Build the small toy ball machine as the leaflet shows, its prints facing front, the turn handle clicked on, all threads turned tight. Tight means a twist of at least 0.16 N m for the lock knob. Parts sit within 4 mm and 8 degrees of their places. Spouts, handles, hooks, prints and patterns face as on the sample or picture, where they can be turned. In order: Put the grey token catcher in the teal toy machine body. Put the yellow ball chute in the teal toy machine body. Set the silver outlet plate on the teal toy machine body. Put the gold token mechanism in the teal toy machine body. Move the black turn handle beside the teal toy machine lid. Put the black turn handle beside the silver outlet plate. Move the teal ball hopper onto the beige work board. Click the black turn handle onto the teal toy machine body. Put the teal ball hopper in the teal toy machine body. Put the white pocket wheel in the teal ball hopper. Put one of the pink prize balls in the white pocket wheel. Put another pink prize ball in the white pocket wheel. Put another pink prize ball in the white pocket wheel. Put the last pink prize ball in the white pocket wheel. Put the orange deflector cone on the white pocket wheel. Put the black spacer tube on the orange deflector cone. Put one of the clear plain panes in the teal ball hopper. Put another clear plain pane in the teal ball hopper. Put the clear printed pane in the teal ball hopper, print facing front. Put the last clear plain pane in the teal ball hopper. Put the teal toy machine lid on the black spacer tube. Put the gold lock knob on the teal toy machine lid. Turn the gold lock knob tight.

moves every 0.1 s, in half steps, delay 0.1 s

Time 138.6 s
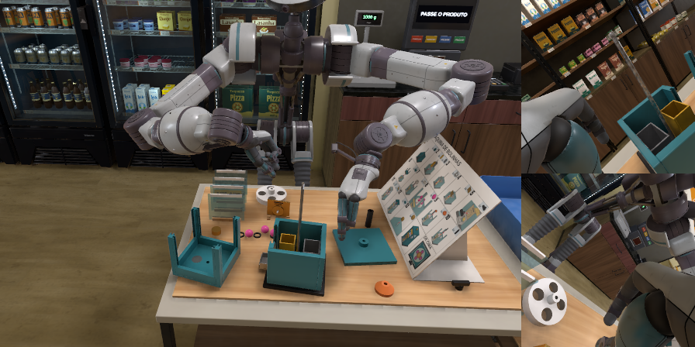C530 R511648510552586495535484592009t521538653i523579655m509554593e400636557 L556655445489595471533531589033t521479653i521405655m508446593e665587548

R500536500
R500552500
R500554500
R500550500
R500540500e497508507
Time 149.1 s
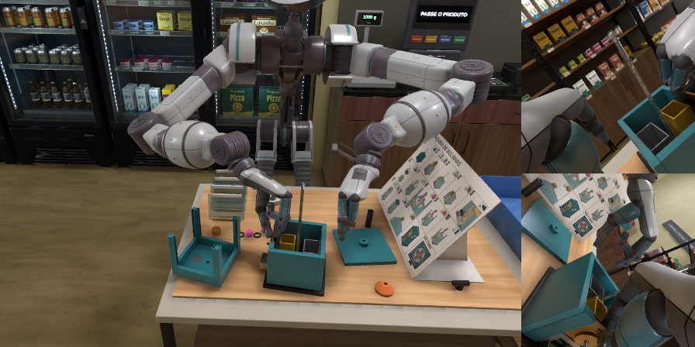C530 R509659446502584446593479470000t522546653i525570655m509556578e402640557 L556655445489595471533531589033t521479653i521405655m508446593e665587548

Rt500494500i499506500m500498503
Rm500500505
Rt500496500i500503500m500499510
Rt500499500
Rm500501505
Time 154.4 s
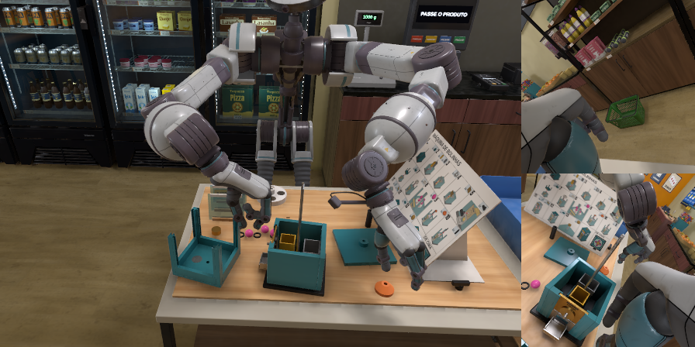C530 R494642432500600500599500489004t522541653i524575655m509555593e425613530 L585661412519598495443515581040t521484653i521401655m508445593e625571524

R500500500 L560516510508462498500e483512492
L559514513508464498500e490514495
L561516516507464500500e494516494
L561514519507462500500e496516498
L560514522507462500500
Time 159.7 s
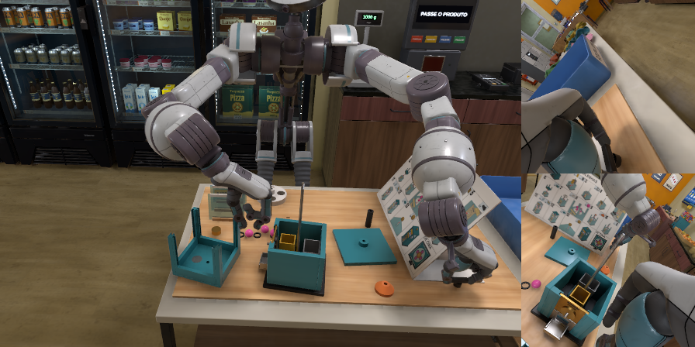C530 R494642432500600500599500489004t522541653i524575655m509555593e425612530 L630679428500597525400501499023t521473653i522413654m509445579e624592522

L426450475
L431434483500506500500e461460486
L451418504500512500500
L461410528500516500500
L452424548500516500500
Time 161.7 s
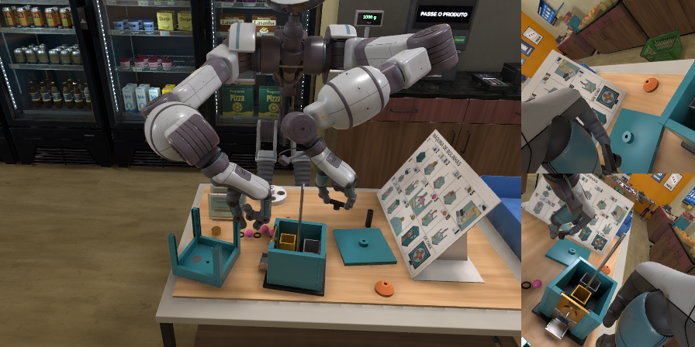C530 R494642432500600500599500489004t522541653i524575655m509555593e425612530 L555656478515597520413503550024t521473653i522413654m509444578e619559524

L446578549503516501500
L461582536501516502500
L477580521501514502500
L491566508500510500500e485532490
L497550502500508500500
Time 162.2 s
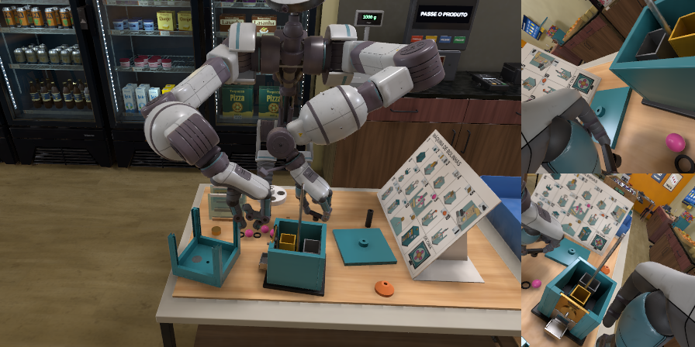C530 R494642432500600500599500489004t522541653i524575655m509555593e425612530 L544675487518597519421502561024t521473653i522413654m509444578e610568520

L498530501
L501514502
L500502500
hold
hold
L500502500501500502500
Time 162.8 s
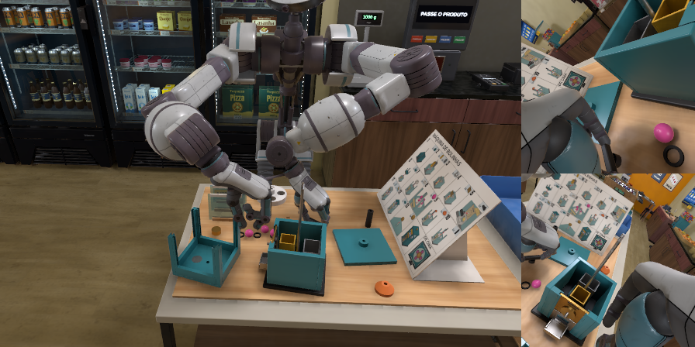C530 R494642432500600500599500489004t522541653i524575655m509555593e425612530 L544681488518597519423502563024t521473653i522413654m509444578e609572519

L500506500501498502500
L502508499501496502500
L500508500501496502500
L500508500
L500508500
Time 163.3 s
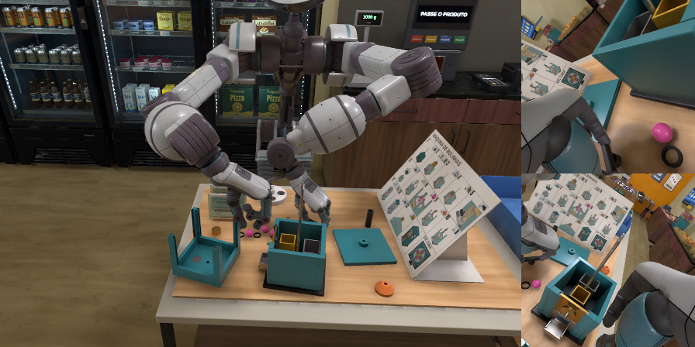C530 R494642432500600500599500489004t522541653i524575655m509555593e425612530 L544683488516597520421501561024t521473653i522413654m509444578e609574519

L500506500
L500506500
hold
hold
hold
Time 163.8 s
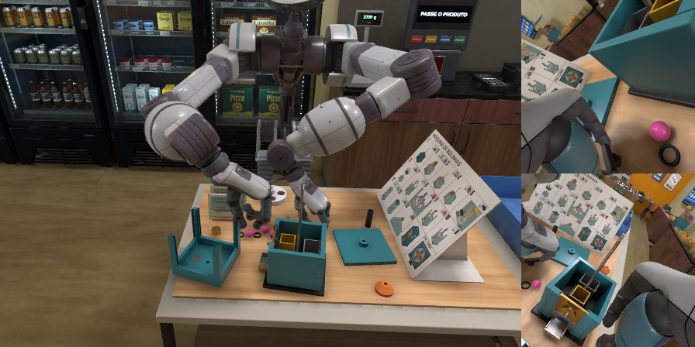C530 R494642432500600500599500489004t522541653i524575655m509555593e425612530 L544684488516597520421501561024t521473653i522413654m509444578e609575518

hold
hold
hold
L501500502
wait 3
Lt501493499i501507499
Lt499500500i500501500
Lt500501500i500499500
hold
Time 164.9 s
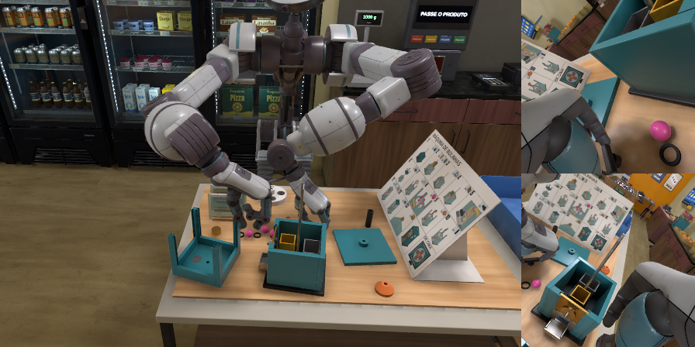C530 R494642432500600500599500489004t522541653i524575655m509555593e425612530 L544684488516597520421501561026t521474653i522412655m509444578e609575518

Lt500501500i500499500
Li500499500
Lt500505500i499495500m500500501
Lt500505500i499494500m500501506
Lm500500507
Lm500500507
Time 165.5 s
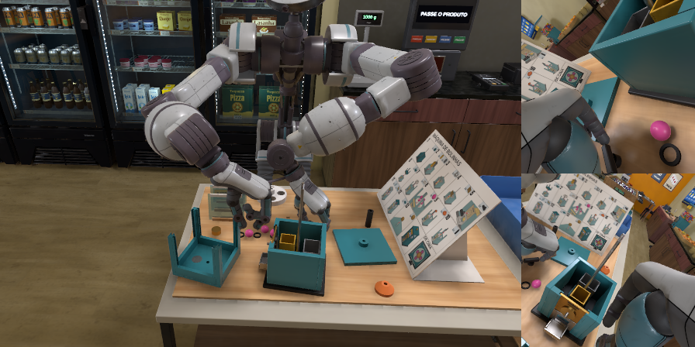C530 R494642432500600500599500489004t522541653i524575655m509555593e425612530 L544684488516597520421501561032t521478653i521407655m509444580e609575518

Lm500500507
Lm500501506
Lm500501505
Lm500500502
Lm500500502
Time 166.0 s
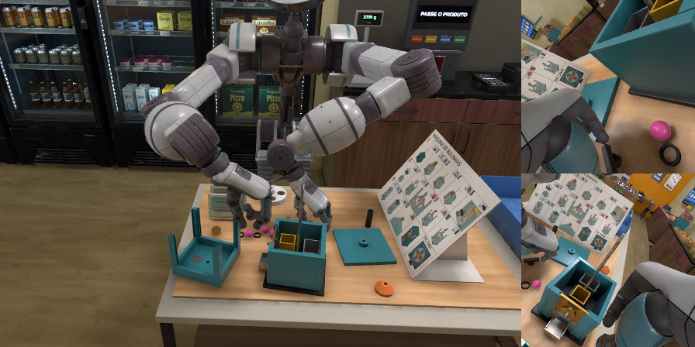C530 R494642432500600500599500489004t522541653i524575655m509555593e425612530 L544684488516597520421501561035t521480653i521404655m509445591e609575518

hold
L500494500
L500480500
L500466500
L500454500e509468506
L500458500e506470506
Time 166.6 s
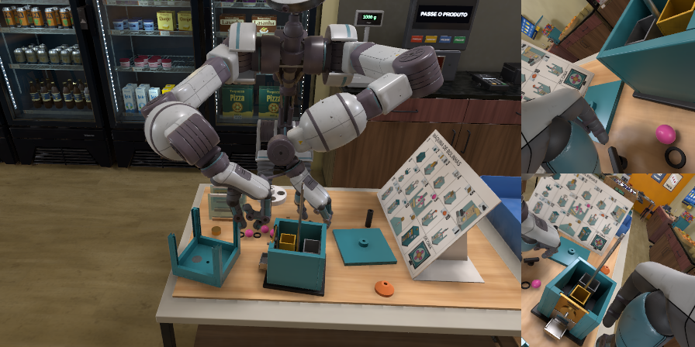C530 R494642432500600500599500489004t522541653i524575655m509555593e425612530 L544679488516597520421501561035t521480653i521404655m509445593e610573519

L500476500e502480503
Le503498501
hold
hold
hold
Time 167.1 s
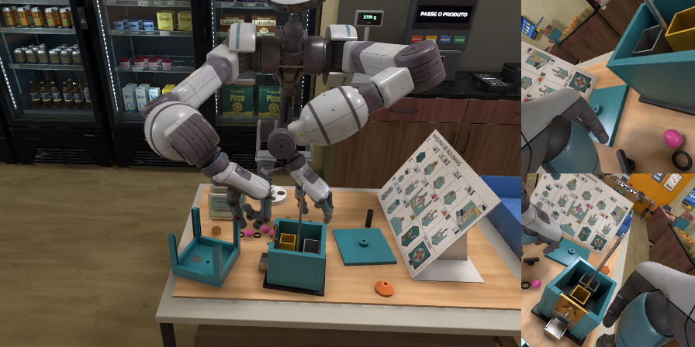C530 R494642432500600500599500489004t522541653i524575655m509555593e425612530 L544675488516597520421500562035t521480653i521404655m509445593e611569520

hold
Re489482502
Re482466501
Re479456504
Re482456501
Re483456503
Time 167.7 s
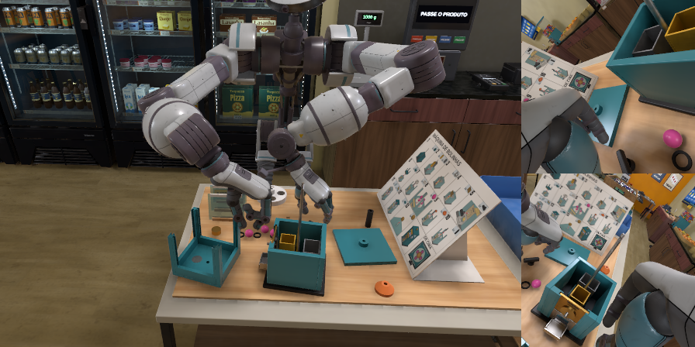C530 R494642432500600500599500489004t522541653i524575655m509555593e423607530 L544675488516597520421501561035t521480653i521404655m509445593e611569520

Re486458504
Re489458502
R500500500
hold
hold
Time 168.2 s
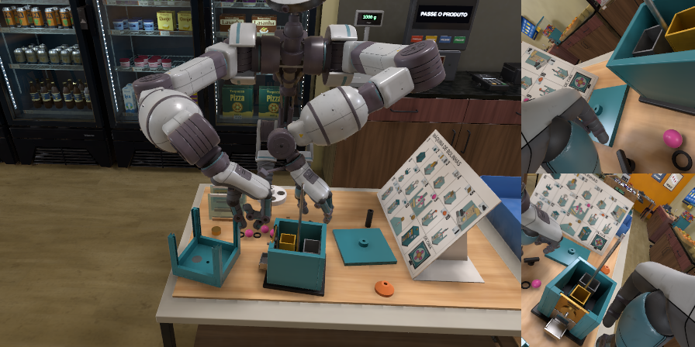C530 R494642432500600500599500489004t522541653i524575655m509555593e420597530 L544675488516597520421501561035t521480653i521404655m509445593e611569520

hold
Rt500499500 L502478496499504505500
Rt500496500i499504500 L507458489496510512500
Rt500493500i499507500 L519444465495514519500e566462528
R503500505t500490500i499510500 L529450447494518525500
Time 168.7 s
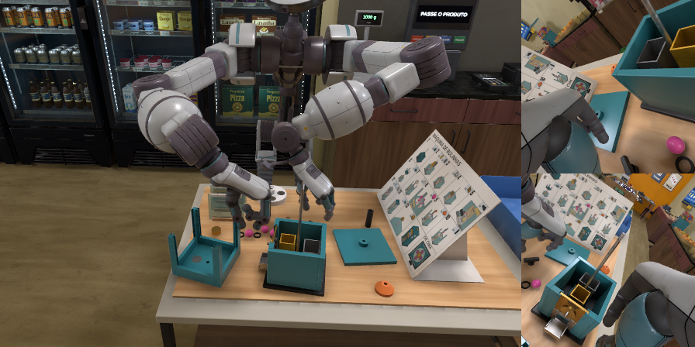C530 R494642432500600500599500489007t521539653i524577655m509555593e420597531 L544670486512598517424498565035t521480653i521404655m509445593e615566521

R508502521494504501500t500489500i499511500 L539456422493520527500
R516506542485508502500t500488500i498511500e439500535 L545472412494522529500e595504541
R525506564479512504500t500488500i498511500e420496549 L547480404493522530500e588512540
R533506581474514504500t500489500i499511500e418494554 L543484401494522532500e577522538
R543512591470516504500e424494556 L539488399495522531500e565532530
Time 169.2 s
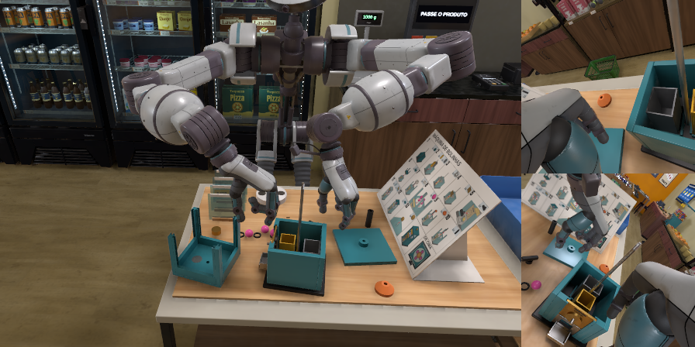C530 R499643443496599487598501481034t521520653i521596655m509555593e405596539 L555661462488598513442483579035t521480653i521404655m509445593e640565532

R551514591468518505500 L532490394496522533500e548536522
R558520589469518507500 L517496394498522532500e526544508
R564522585467518508500 L498500393498520532500e504546495
R566526582468518510500 L482516401500520531500e485556483
R570528577468516510500e519530486 L472532416502520529500e475562478
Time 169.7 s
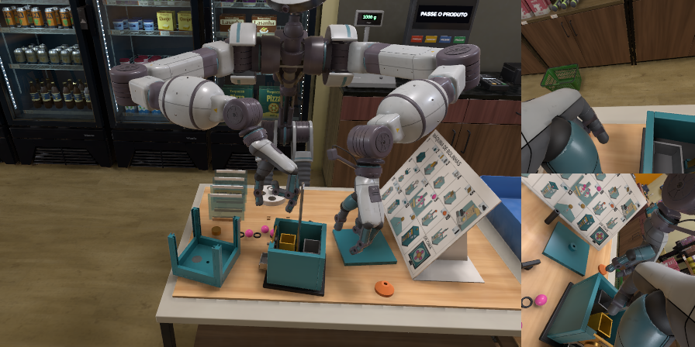C530 R512647463486592462594501466040t521517653i521600655m509555593e396593547 L557659439467593516462471588035t521480653i521404655m509445593e645573534

R575532569470518511500 L474546450502514522500
R579532564469518514500 L483546480498506513500
R582534562469518514500 L485530498499502505500
R581536561470518516500 L485510502
R579544557469520519500e619548437 L488500503
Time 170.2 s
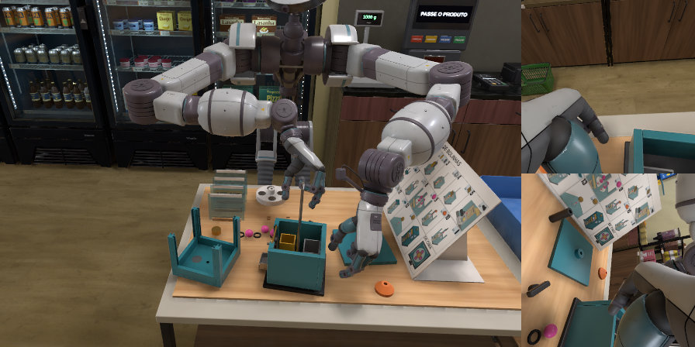C530 R531655480469576443588500452040t521517653i521600655m509555593e408604538 L552667430457588521474466590035t521480653i521404655m509445593e640585530

R576550552470520520500
R568560543472518519500
R556562534476516519500 Lt501499500
R535560523482514516500e591542480
R516548511484510512500
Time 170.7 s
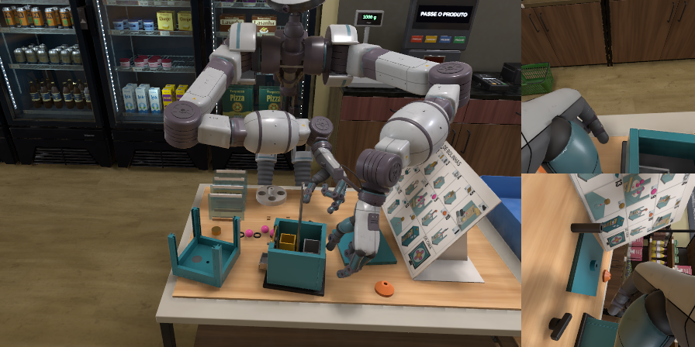C530 R547668491450556434579500439040t521517653i521600655m509555593e439618526 L551667430457588521474466590034t521480653i521404655m509445593e640585529

R505528504 L498500501
R500510500498502504500
hold
hold
R500502500
hold
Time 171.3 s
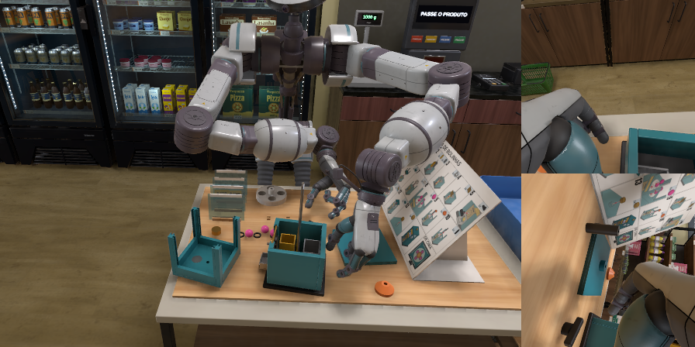C530 R548672492445550433577500436040t521517653i521600655m509555593e447622525 L551667430457588521474466590034t521479653i521404655m509445593e640585529

hold
R499502498
hold
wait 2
R491516496
R483534492
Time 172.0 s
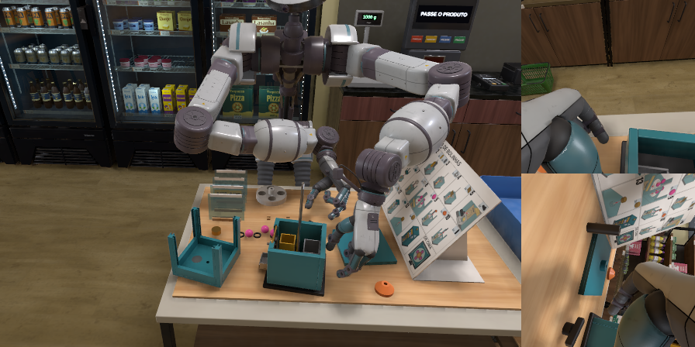C530 R548673492445550433577500436040t521517653i521600655m509555593e447622525 L550667430457588521474466590034t521479653i521404655m509445593e640585529

R483548492e485518509
R490550495e494518509
R497542499e499518505
R500530500e500514504
R499516503
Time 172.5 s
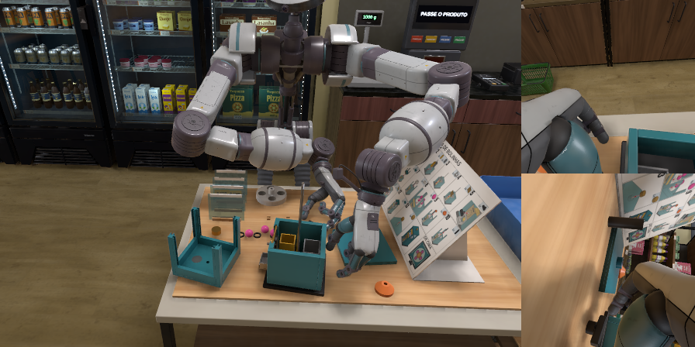C530 R545683490445550433577500436040t521517653i521600655m509555593e445627527 L550667430457588521474466590034t521479653i521404655m509445593e640585529

R500504500
hold
R500500500
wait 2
R500498500
hold
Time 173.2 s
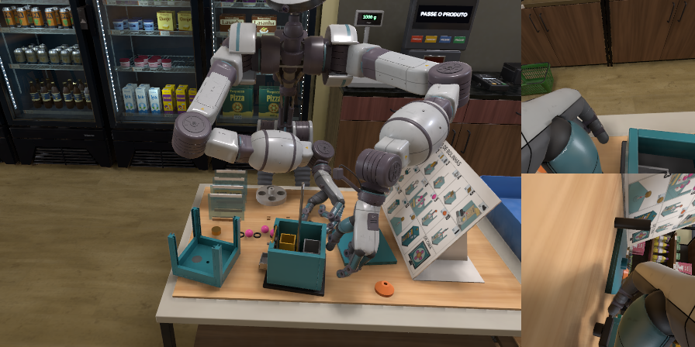C530 R545685490445550433577500436040t521517653i521600655m509555593e445628527 L550667430457588521474466590034t521479653i521404655m509445593e640585529

R500498500
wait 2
Rt500506500i500496500
Rt500510500i500493500
Rt500512500i501490500
Rt500511500i501489500
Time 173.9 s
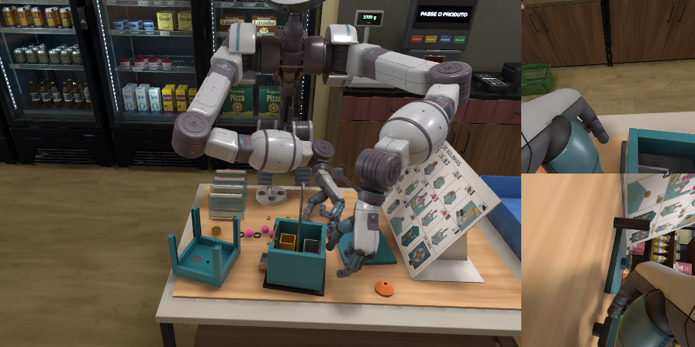C530 R545685490445550433577500436031t521524653i521595655m509555593e445628527 L550667430457588521474466590034t521479653i521404655m509445593e640585529

Rt500503500i501493500
Rt500500499i500497499
Rt501505498i501492498m500500498
Rt501512497i501488497m500499496
Rt502514497i502487497
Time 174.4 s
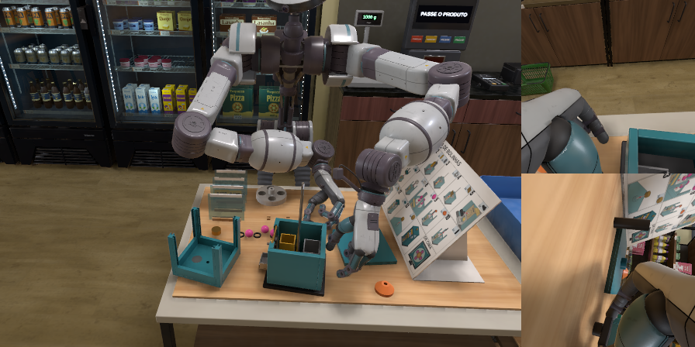C530 R545685490445550433577500436024t521527653i522588655m509555592e445628527 L550667430457588521474466590034t521479653i521404655m509445593e640585529

Rt501514498m500500496
Ri502487498m500500496
Rm500500496
Rm500500496
hold
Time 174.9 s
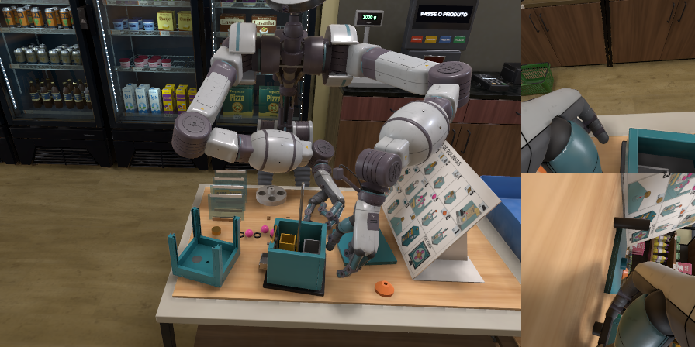C530 R545685490445550433577500436023t521528653i523588655m509554585e445628527 L550667430457588521474466590034t521479653i521404655m509445593e640585529

Rm500500496
R500494500501500497500
R500484500502502496500m500500496
R499470498508506493500
R500458496513512490500
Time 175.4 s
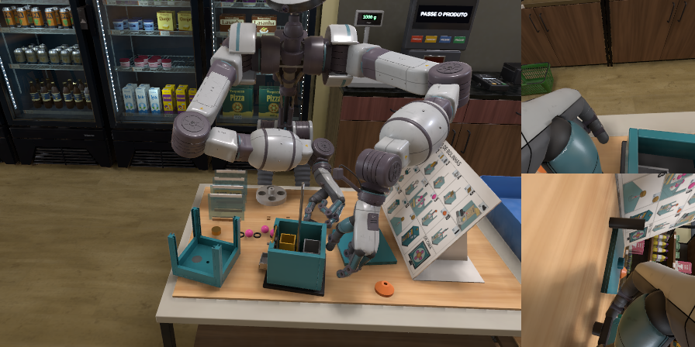C530 R545683491445552434576499436023t521528653i523588655m509554580e444627527 L550667430457588521474466590034t521479653i521404655m509445593e640585529

R499446494517516485500m500501499e493484497
R496436493519520481500e491482496
R491430489521522478500e486484499
R486432485521522478500e482490501
R482434478520520476500e476488503
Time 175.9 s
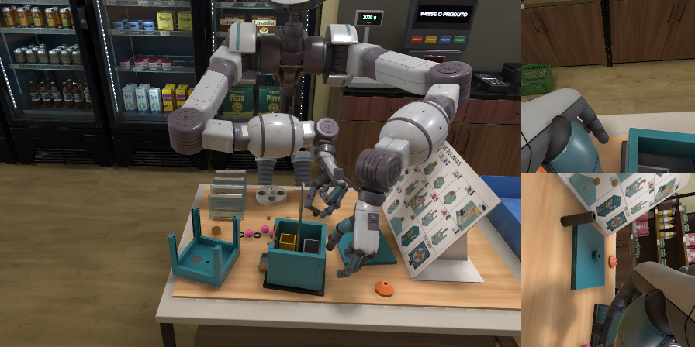C530 R544669489446570454565500424023t521528653i523588655m509555579e442624527 L551667430457588521474466590034t521479653i521404655m509445593e640585529

R476438475518522475500e473490505
R470442469518522475500e467492508
R463448466517522473500e463494513
R457456460517522473500
R452464456514522473500
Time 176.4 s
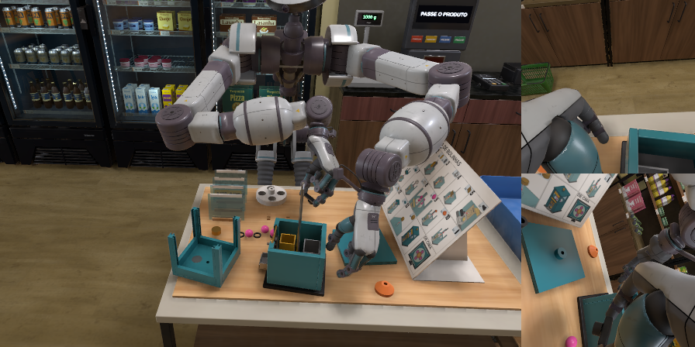C530 R537654483458587476549500413023t521528653i523588655m509555579e434622529 L551667430457588521474466590034t521479653i521404655m509445593e640585529

R449472454512522474500
R446480453511522472500
R448484452510522470500
R446492453510522470500
R446494453508522471500e455512530
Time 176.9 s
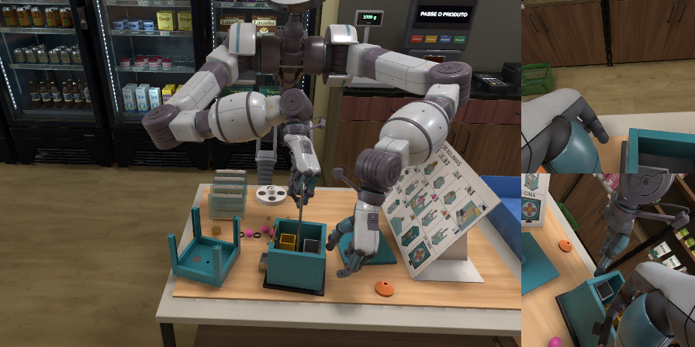C530 R524649472478597493531500405023t521528653i523588655m509555579e423624535 L550667430457588521474466590034t521479653i521404655m509445593e640585529

R444500454507522470500e454512533
R444502454507522470500
R442508455506520468500
R444510454505520469500
R444514457502522468500
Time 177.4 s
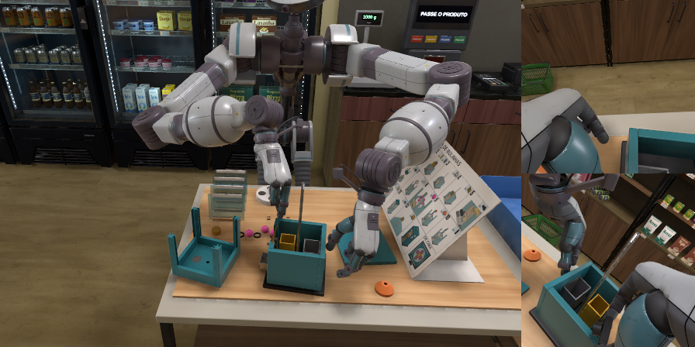C530 R511649460505600502513502401023t521528653i522588655m509555579e412628543 L551667430457588521474466590034t521479653i521404655m509445593e640585529

R447520459500522469500t502513497
R448528461500522469500
R455538464499522468500
R462550472497522469500e472540547
R472554482497520472500
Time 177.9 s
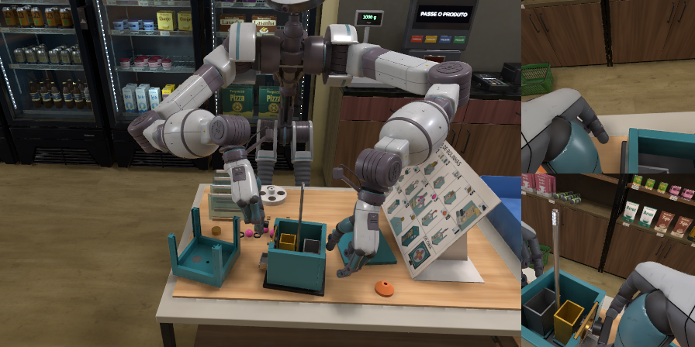C530 R499656450533594500493502400023t522528653i522588655m509555579e404637553 L550667430457588521474466590034t521479653i521404655m509445593e640585529

R483550492496518474500
R493544497496512482500
R498540501497506490500
R500526500498504497500
R500512500499502498500
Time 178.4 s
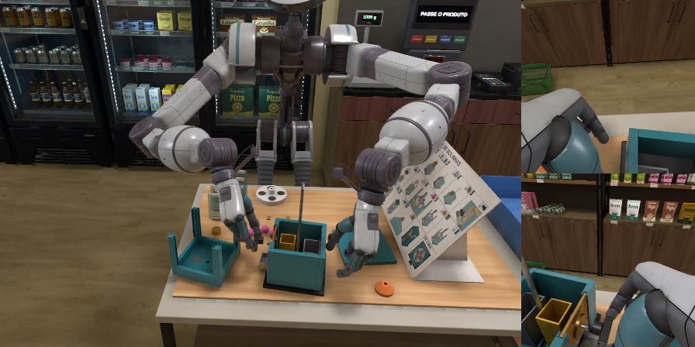C530 R496668448548588493482501402023t522528653i522588655m509555579e401647563 L550667430457588521474466590034t521479653i521404655m509445593e640585529

hold
hold
R504500500502498499500
R508502498503498498500
R508502498505498497500
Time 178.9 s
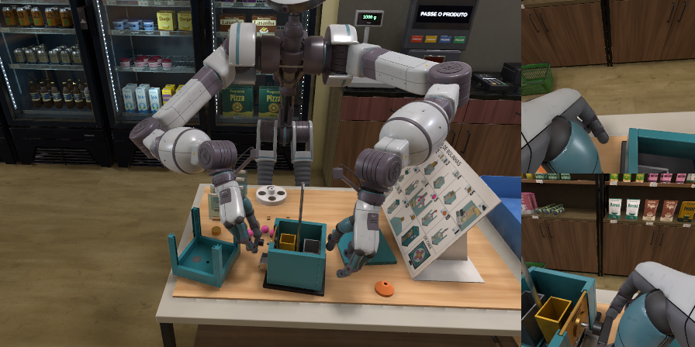C530 R497668448548587493483502401023t522528653i522588655m509555579e401647563 L550667430457588521474466590034t521479653i521404655m509445593e640585529

R506502499
R506500499
R506500499
R506500499
R506500499
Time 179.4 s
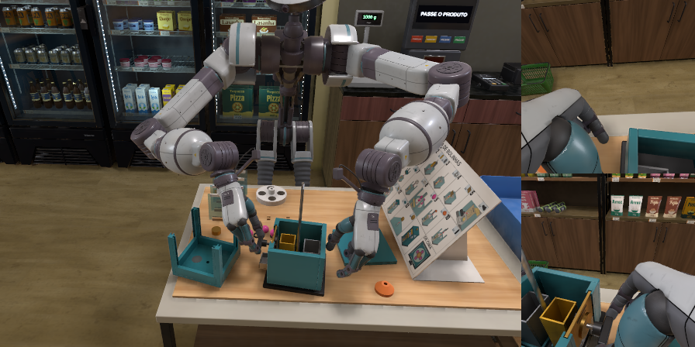C530 R499669448549587495484504401023t522528653i522588655m509555579e402647562 L550667430457588521474466590034t521479653i521404655m509445593e640585529

R506500499
R506500499
hold
R503500501
hold
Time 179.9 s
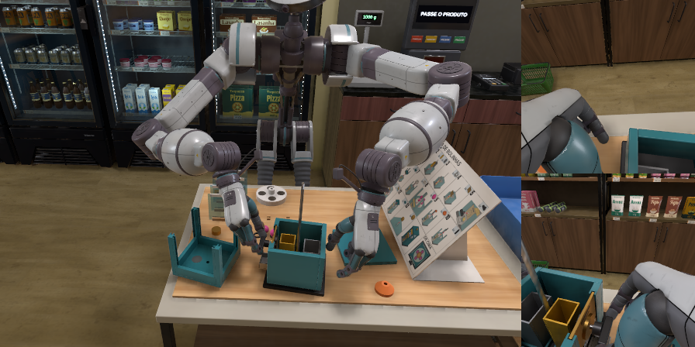C530 R500669447549587495483504401023t522528653i522588655m509555579e403648561 L550667430457588521474466590034t521479653i521404655m509445593e640585529

hold
R502500499501500502500t501517496i502483496
Rt503528493i504472492m500500501
R503500501499500503500t504535489i506465488
R503500501499500503500i506465488
R503498501499500503500t504536488i506463487
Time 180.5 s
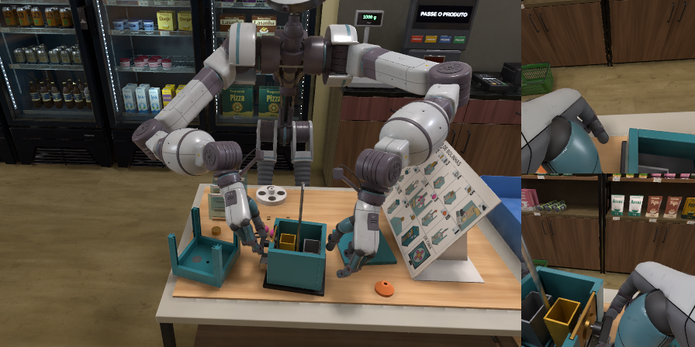C530 R501669447548588495483504401022t522529653i523588655m509555579e404648561 L550667430457588521474466590034t521479653i521404655m509445593e640585529

R502498499499500503500m500501499
R503500501500500504500
hold
R502500499499500503500
R502498499499500503500
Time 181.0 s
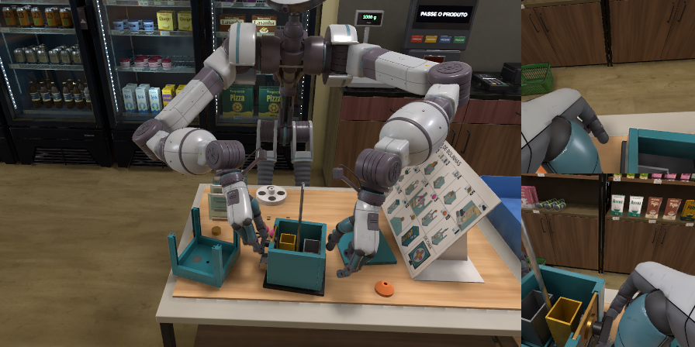C530 R501669447545589495483503401022t522529653i522588654m509556579e405647560 L550667430457588521474466590034t521479653i521404655m509445593e640585529

R502498499499500503500
R502498499499500503500
R500500500499502503500
R501498502499502503500
R503500501500500504500
